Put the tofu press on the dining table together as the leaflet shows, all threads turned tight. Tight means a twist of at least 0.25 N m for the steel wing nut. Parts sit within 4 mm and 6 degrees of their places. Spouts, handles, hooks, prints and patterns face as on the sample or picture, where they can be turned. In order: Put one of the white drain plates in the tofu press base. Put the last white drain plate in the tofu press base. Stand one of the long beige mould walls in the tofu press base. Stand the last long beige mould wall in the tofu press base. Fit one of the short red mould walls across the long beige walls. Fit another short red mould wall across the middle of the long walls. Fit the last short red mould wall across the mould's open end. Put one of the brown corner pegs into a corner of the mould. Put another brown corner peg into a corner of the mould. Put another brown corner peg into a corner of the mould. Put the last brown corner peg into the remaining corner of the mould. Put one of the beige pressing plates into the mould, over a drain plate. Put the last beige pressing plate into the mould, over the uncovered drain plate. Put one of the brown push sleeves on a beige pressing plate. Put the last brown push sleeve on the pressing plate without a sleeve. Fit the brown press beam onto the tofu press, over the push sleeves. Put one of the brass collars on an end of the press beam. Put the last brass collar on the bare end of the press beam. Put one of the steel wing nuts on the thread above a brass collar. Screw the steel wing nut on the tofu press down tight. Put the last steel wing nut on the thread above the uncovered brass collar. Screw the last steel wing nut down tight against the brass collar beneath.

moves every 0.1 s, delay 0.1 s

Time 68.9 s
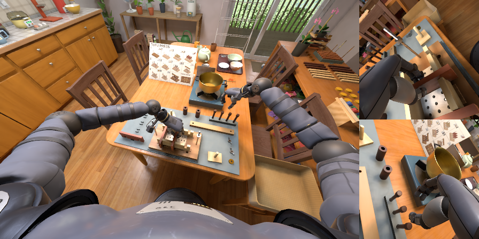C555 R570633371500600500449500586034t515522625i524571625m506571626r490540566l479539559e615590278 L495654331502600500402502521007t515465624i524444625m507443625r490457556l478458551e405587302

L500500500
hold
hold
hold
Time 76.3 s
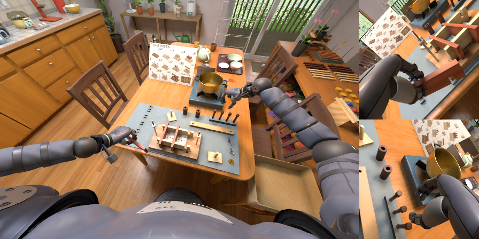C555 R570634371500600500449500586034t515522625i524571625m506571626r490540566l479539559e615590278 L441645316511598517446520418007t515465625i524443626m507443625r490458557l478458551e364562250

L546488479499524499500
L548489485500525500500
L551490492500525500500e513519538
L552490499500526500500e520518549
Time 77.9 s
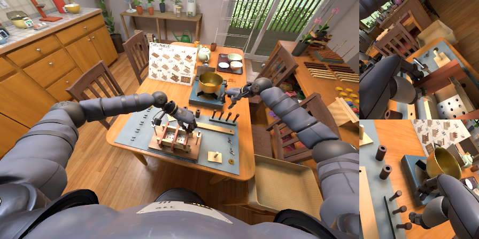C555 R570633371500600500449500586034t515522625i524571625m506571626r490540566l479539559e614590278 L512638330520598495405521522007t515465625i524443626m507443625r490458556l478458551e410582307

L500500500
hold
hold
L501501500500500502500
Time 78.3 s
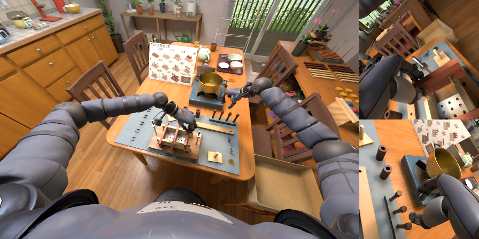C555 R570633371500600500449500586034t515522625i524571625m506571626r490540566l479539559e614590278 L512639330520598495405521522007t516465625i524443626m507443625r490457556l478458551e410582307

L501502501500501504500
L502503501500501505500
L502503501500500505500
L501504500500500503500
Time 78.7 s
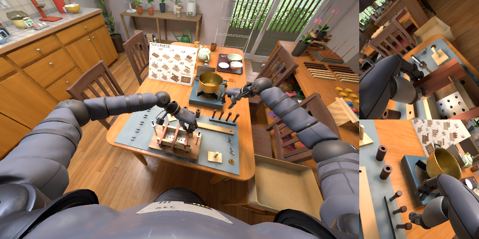C555 R570633371500600500449500586034t515522625i524571625m506571626r490540566l479539559e615590278 L513640331514599495404515523007t516465625i524443626m507443625r490457556l478458551e413581309

L500505500
L499505500
L500505500
L500505500e502500501
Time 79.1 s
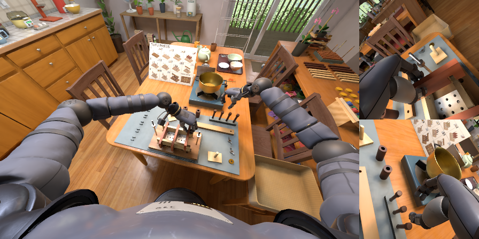C555 R570633371500600500449500586034t515522625i524571625m506571626r490540566l479539559e615590278 L513642331513599495404513523007t516465625i524443626m507443625r490457556l478458551e414581310

L500506499
L500505500
L500506499
L500505500
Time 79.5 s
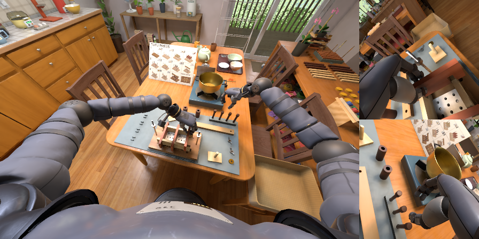C555 R570633371500600500449500586034t515522625i524571625m506571626r490540566l479539559e615590278 L513645331513599495403513522007t516465625i524443626m507443625r490457556l478458551e415582309

L500505500
L500505500
L500505500
L500505500
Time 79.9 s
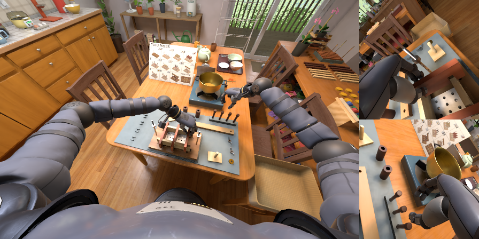C555 R570633371500600500449500586034t515522625i524571625m506571626r490540566l479539559e615590278 L513647331513599495404513523007t516465625i524443626m507443625r490457556l478458551e415583309

L500505499
L500505499
L500505500
L500506500
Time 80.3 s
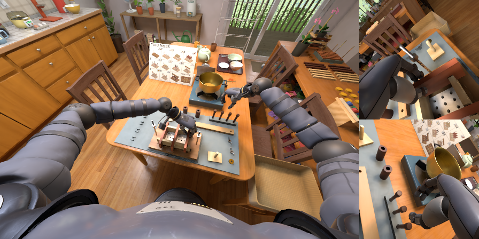C555 R570633371500600500449500586034t515522625i524571625m506571626r490540566l479539559e615590278 L513650331513599495404513523007t516465625i524443626m507443625r490457556l478458551e416585309

L500506500
L500505500
L500505500
L500505500
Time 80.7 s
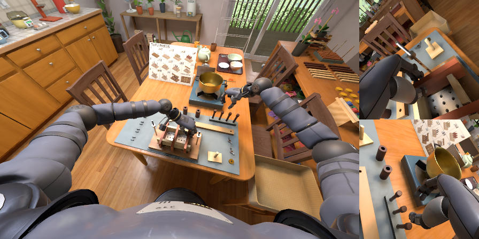C555 R570633371500600500449500586034t515522625i524571625m506571626r490540566l479539559e615590278 L513652331513599495403513523007t516465625i524443626m507443625r490457556l478458551e416586308

L500505499
L500505500
L500506500
L500506500
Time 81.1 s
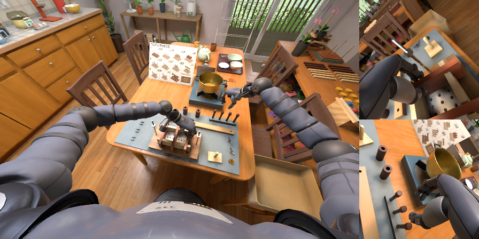C555 R570633371500600500449500586034t515522625i524571625m506571626r490540566l479539559e615590278 L513655331513599495404513523007t516465625i524443626m507443625r490457556l478458551e417588308

L500505500
Lm499508496
hold
hold
R500513500 Lt502489497i499505499m499504499
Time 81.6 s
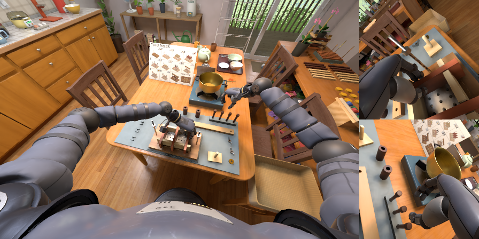C555 R570633371500600500449500586034t515522625i524571625m506571626r490540566l479539559e615590278 L513656331513599495404513523007t516465625i524443626m507443625r490457556l478458551e417589308

R500526500 Lt500499500i500500501m500500501
R500530500 L500499500t500502500i500499500m500499500
R501525500 Lt500503499i500497499m500497499
R500514500 L500498500t500503499i500496499m500496499
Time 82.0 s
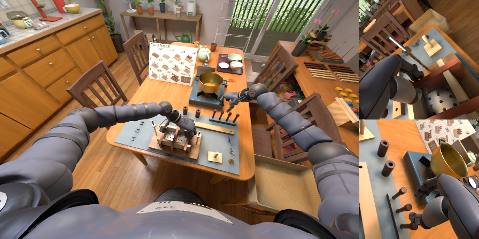C555 R570642371500600500449500586034t515522625i524571625m506571626r490540566l479539559e613593278 L513656331513599495403513523010t516466625i525442627m507442626r490457556l478458551e417589308

L500494499t500507500i500491500m500492500r500501502l500501501
L500483499t500508500i500490500m500491500r500500504l501503503e497488504
L499472501i499493500r500501504l501502505e495482506
L497461503t499503500r500503504e492478506
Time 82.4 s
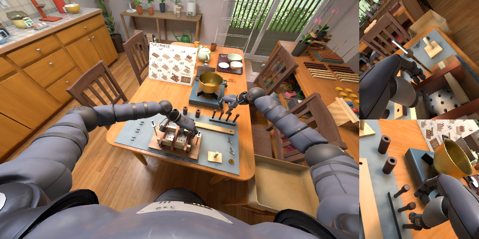C555 R570646371500600500449500586034t515522625i524571625m506571626r490540566l479539559e612595277 L513653330513599495404513523024t516473624i524434626m507434625r490458558l478459552e416586308

L495454506r500502504l500500502e490475505
L490454512500499501500r500501505l500500503
L484460517500497502500
L478470523500497502500r500500502l500500503
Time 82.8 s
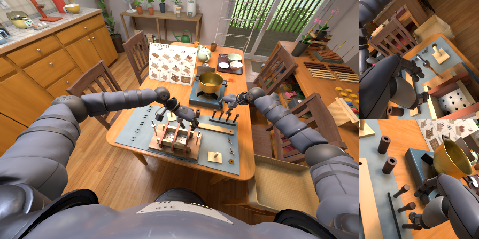C555 R570646371500600500449500586034t515522625i524571625m506571626r490540566l479539559e612595277 L510634334512599496403513522030t515476624i524431626m507431625r490460563l479461556e412576310

L473480529500496502500r500500501
L470489534501495502500
L467495537501495502500
L465498538501495503500e495492499
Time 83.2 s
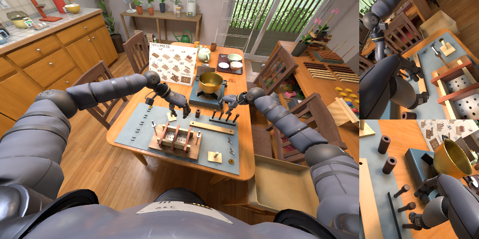C555 R570646371500600500449500586034t515522625i524571625m506571626r490540566l479539559e612595277 L499624346509600497402510516030t515476624i524431626m507431625r490460566l478461559e407571309

L465498538501495503500
L466498538501496503500
L466500537500496503500
L466501538501495503500
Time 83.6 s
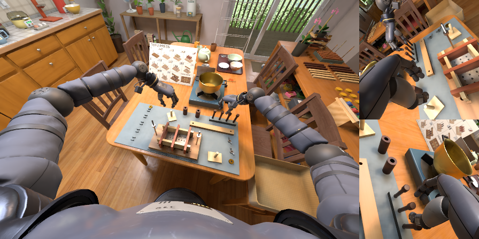C555 R570646371500600500449500586034t515522625i524571625m506571626r490540566l479539559e612595277 L483623363506600499401506509030t515476624i524431626m507431625r490460566l478461559e406569309

L466502538501495503500
L468504535501495503500
L472507531501496503500
L480510523501497502500
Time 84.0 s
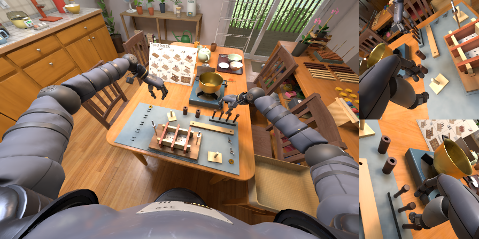C555 R570646371500600500449500586034t515522625i524571625m506571626r490540566l479539559e612595277 L468624379502600499400502501030t515476624i524431626m507431625r490460566l478461559e411569312

L488511514
L494508506500499501500
hold
R500500499
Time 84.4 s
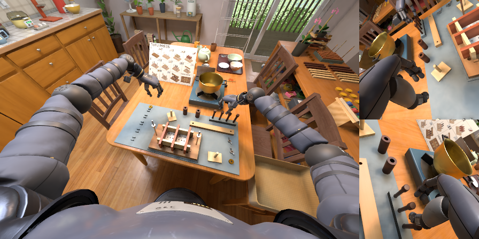C555 R570646371500600500449500586034t515522625i524571625m506571626r490540566l479539559e612595277 L462629386500600499400500498030t515476624i524431626m507431625r490460566l478461559e418570314

hold
R500501500t500506500i500497501m500495500
R499505500t500507500i500496501m500494500
R499510500i500495500
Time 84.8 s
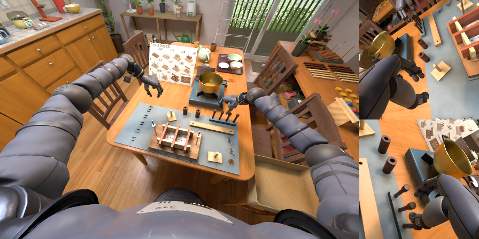C555 R570646371500600500449500586032t515523625i524571625m506571626r490540566l479539559e612595277 L462629386500600500400500498030t515476624i524431626m507431625r490460566l478461559e418570314

R499512500t500506500i500493500m500494500
R499512500t500505500i500493500m500494500
R499507500t500505500i500494500m500494500
Rt500506499i500493499m500494499
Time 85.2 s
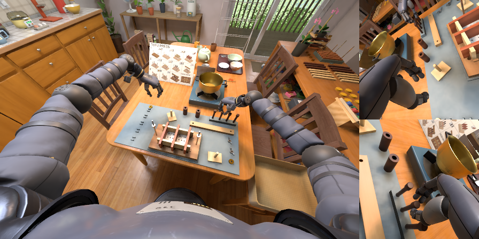C555 R569651371500600500449500586016t515531625i524563626m506563626r490540566l479539559e611596277 L462629386500600500400500498030t515476624i524431626m507431625r490460566l478461559e418570314

Rt500501499i500493499m500494499
Rt500505499i500497499m500498499
Rt501513496i499496498m500496497r500500498l500501499
Rt502521493i498494497m500494496r500500497l501500497
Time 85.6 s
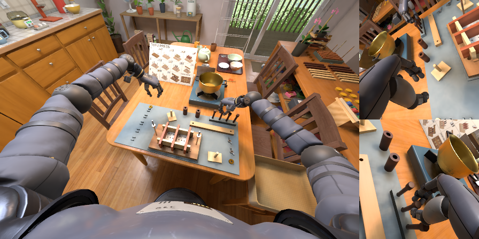C555 R569651371500600500449500586011t515531625i524558626m506558626r490540566l479539559e611597277 L462629386500600500400500498030t515476624i524431626m507431625r490460566l478461559e418570314

Rt502521492i498492497m500492496
Rt502519493i498491497r500500497l501500497
Rt501518494m499491496r500500497
Ri498490497l500500498
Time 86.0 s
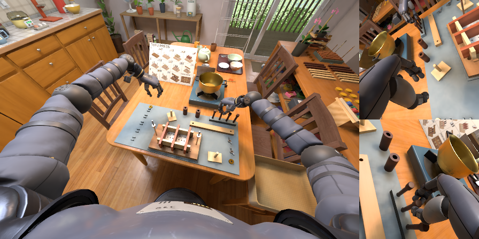C555 R569651371500600500449500586009t516535624i524559625m507559625r490540563l479539556e611597277 L462629386500600500400500498030t515476624i524431626m507431625r490460566l478461559e418570314

Rr500500497l500500498
hold
R500498500r500500497l500501498
R500488500
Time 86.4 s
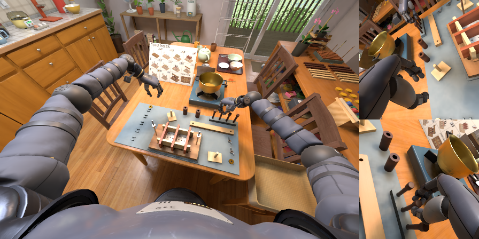C555 R569651371500600500449500586009t515535624i524559626m506559625r491540560l479539554e611597277 L462629386500600500400500498030t515476624i524431626m507431625r490460566l478461559e418570314

R500475500
R498465498r499501498l500501499
R494461495
R486464491
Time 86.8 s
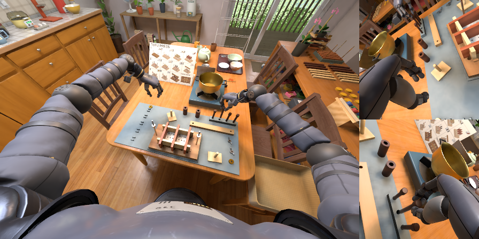C555 R569639371500600500450500586009t515535624i524559626m506559625r490540557l479540552e613594278 L462629386500600500400500498030t515476624i524431626m507431625r490460566l478461559e418570314

R478471486r500502499l500501499
R469478482
R462484477e500498502
R459489474
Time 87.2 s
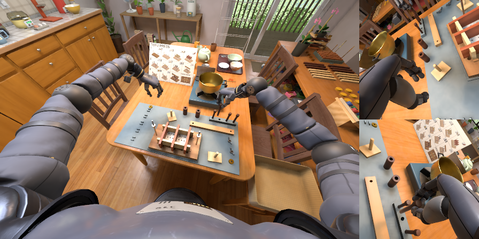C555 R557628364500600500450500586009t515535624i524559626m506559625r490542556l478542551e614591278 L462629386500600500400500498030t515476624i524431626m507431625r490460566l478461559e418570314

R458490474
R457492474
R458493475
R458494475
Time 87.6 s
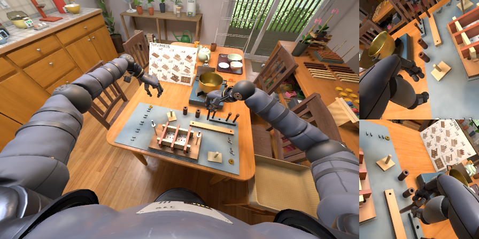C555 R539623352500600501450500586009t515535624i524559626m506559625r490542556l478542551e612592280 L462628386500600500400500498030t515476624i524431626m507431625r490460566l478461559e418570314

R459497475
R464501478
R472505482
R483509489
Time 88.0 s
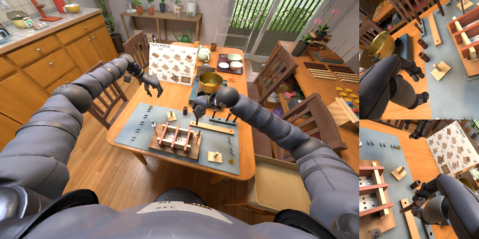C555 R522623342500600500450500586009t515535624i524559626m506559625r490542556l478542551e604596284 L462628386500600500400500498030t515476624i524431626m507431625r490460566l478461559e418570314

R493512496
R498508499
hold
R500500500
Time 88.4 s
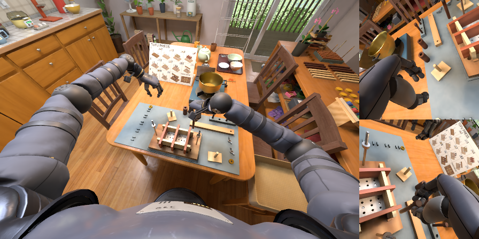C555 R519626340500600500449500586009t515535624i524559626m506559625r490542556l478542551e601599284 L462628386500600500400500498030t515476624i524431626m507431625r490460566l478461559e418570314

hold
R500501500
R502505499501500503500
R504511498501500505500
R502517497501500503500
R500522498
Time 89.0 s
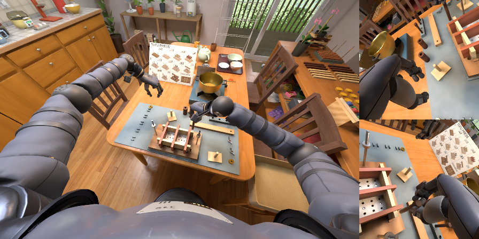C555 R520630340496600501450497586009t515535624i524559626m506559625r490542556l478542551e603600281 L462628386500600500400500498030t515476624i524431626m507431625r490460566l478461559e418570314

R498523498
R496522499
R497519499
R500515499i498489496m500492497e501502497
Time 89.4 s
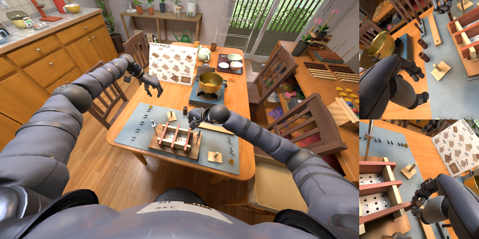C555 R519640339496600501449497586009t515535624i524559626m506559625r490542556l478542551e603604278 L462628386500600500400500498030t515476624i524431626m507431625r490460566l478461559e418570314

R500508499
hold
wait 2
R500501500t503524490i498486494m500489495
R501503500t503525489i497486494
